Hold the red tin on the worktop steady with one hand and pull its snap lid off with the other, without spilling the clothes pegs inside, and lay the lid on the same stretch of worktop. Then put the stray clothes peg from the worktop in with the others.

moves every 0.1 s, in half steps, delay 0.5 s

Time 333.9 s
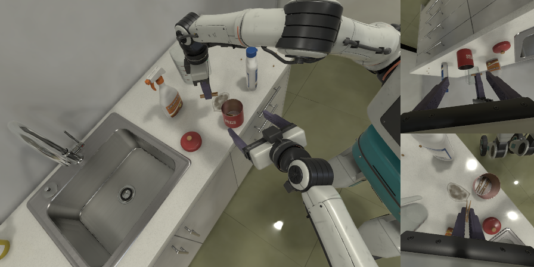C558 R476651377500600500504500400010e533565331 L506645338464550579409500458105e548605212

R531538480e516488500
R517524489e503500497
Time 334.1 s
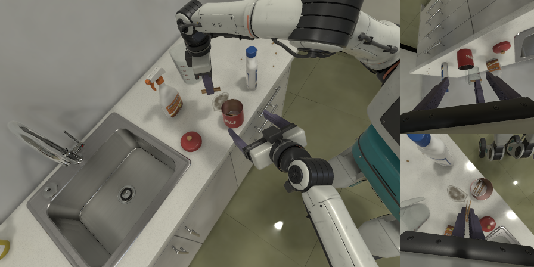C558 R482647373499600500503500400010e539561327 L506645338464550579409500458105e548605213

R507510497e500500498
hold
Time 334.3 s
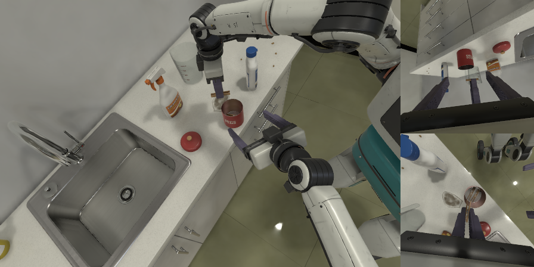C558 R490651369499600500503500400010e545556326 L506645338464550579409500458105e548605213

hold
hold
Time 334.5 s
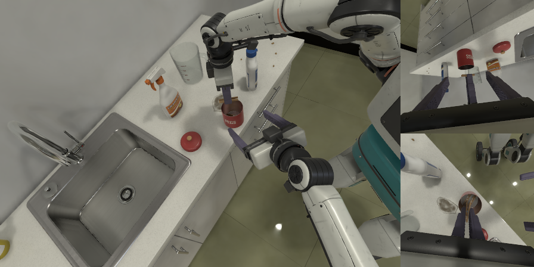C558 R493655367500600500504500400010e547554326 L506645338464550579409500458105e548605213

R498518500
R497540497
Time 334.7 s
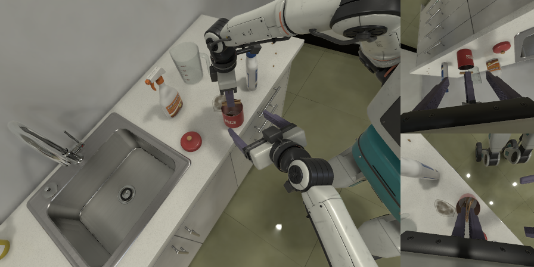C558 R494657366500600500504500400010e547554326 L506645338464550579409500458105e548605213

R498556498
R500562500
R500562502e473518512
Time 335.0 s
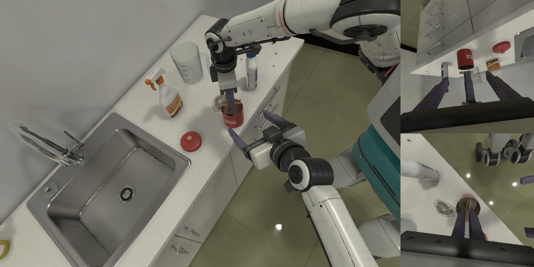C558 R494657366500600500504500400010e547554326 L506645338464550579409500458105e548605213

R500556500e474516515
R500542500e481514510
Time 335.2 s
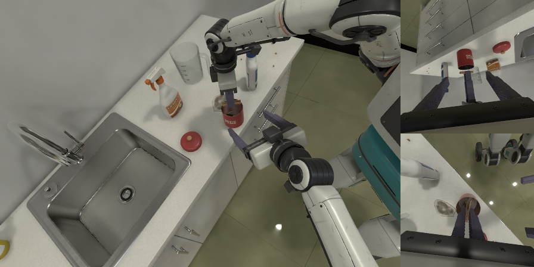C558 R494660366500600500503500400010e545556326 L506645338464550579409500458105e548605213

R500528500500500500510e487510505
R500514500500500500509
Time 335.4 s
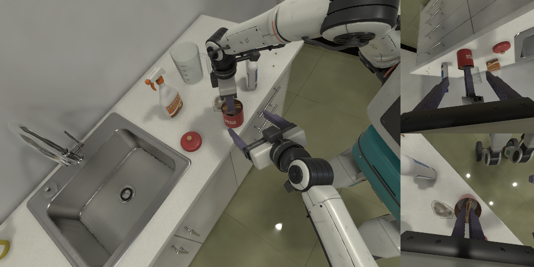C558 R494666366500600500503500400010e542559326 L506645338464550579409500458105e548605213

hold
hold
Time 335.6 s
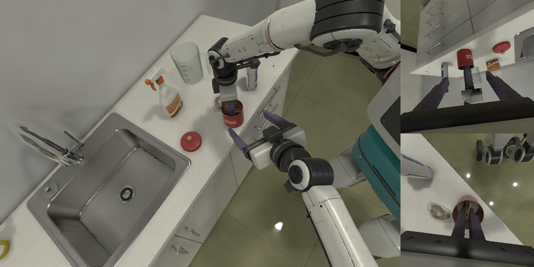C558 R494673366500600500504500400010e539560328 L506645338464550579409500458105e548605213

hold
hold
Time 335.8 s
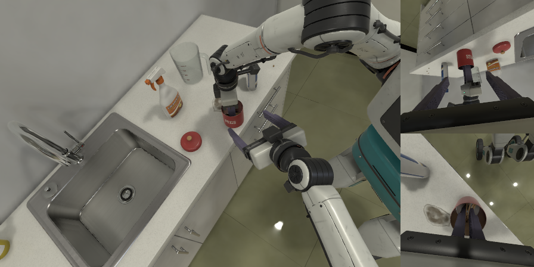C558 R494677366500600500503500400010e537562329 L506645338464550579409500458105e548605213

hold
hold
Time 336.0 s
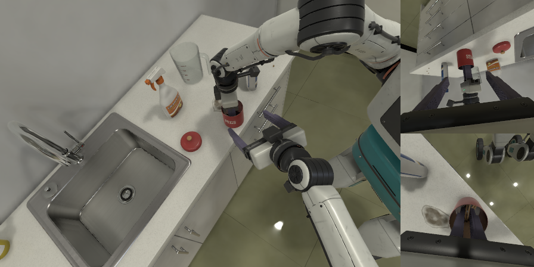C558 R494678366500600500503500400020e537562329 L506645338464550579409500458105e548605213

R500484500
R500464500
R500440500
R500422500e537472490
R502412498e544466494
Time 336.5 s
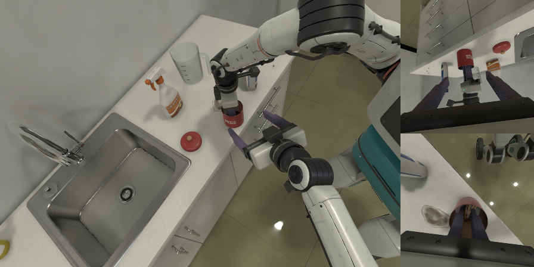C558 R494678366500600500503500400019e537562329 L506645338464550579409500458105e548605213

R508410500e547464500
R516414500e551464503
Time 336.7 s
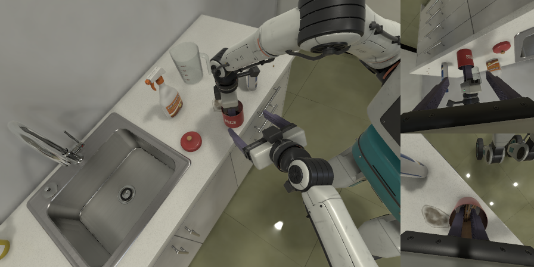C558 R494676366500600500504500400019e539560328 L506645338464550579409500458105e548605213

R523422499500500500532e551468503
R519442498e539476500
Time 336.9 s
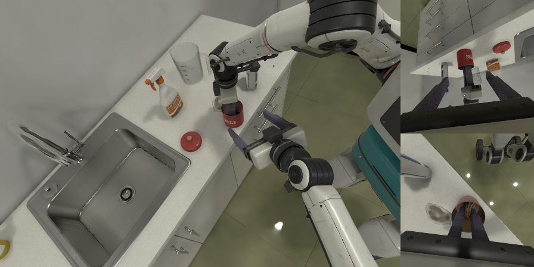C558 R494668366500600500504500400019e543557326 L506645338464550579409500458105e548605213

R513462497e525482506
R506482499e512490509
